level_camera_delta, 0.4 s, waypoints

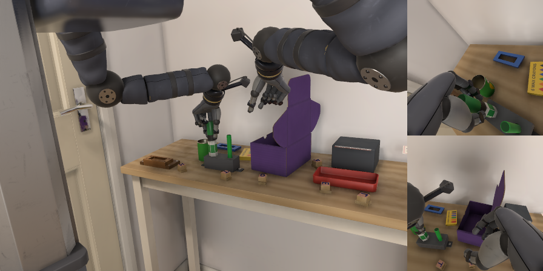R 134 159 844, -36 86 36, 70 0 71, 19, tips 15 23 124, 16 70 125, 6 44 74, -10 41 66, -22 39 59. L 8 272 1010, 1 100 1, 41 0 -91, 19, tips 16 -27 124, 24 -60 126, 6 -64 125, -10 -43 56, -22 -42 51. Base. Camera 389, -2 26 96, 100 7 0

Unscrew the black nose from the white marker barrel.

R499500500t500500500i499499500m501500500r500499500l501500500 L500501497499498501507t500504499i499496499m500496500r500500500l500500500 B500500500
